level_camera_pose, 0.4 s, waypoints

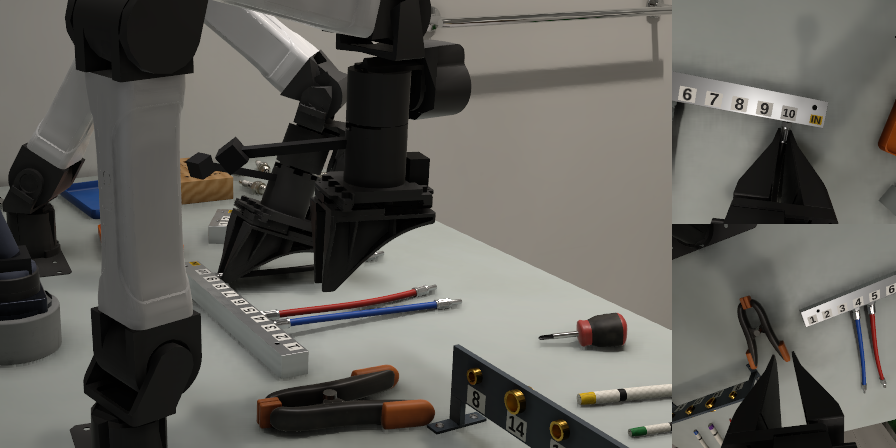R -3 359 983, -2 100 -1, -30 0 95, 21. L -123 457 1261, -32 93 -20, -47 2 88, 10. Camera 1278, 1 30 95, 100 -2 0
R499590496498600499470500595021 L469614565468593480453502588010

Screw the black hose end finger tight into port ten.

L469615566492574433460559570025
